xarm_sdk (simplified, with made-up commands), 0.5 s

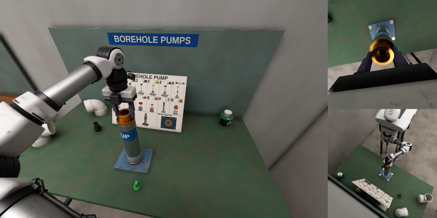R 650 205 324, 1 0 -100, -7 -100 0, 56. Base. Head 5 36. Camera 257 8 647, 80 7 -59, 9 -100 0
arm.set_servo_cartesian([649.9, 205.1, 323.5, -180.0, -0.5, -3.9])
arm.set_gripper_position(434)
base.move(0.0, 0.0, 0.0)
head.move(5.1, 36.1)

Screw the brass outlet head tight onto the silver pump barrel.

arm.set_servo_cartesian([647.5, 203.6, 323.3, -179.6, -0.1, -65.7])
arm.set_gripper_position(361)
base.move(0.0, 0.1, 0.0)
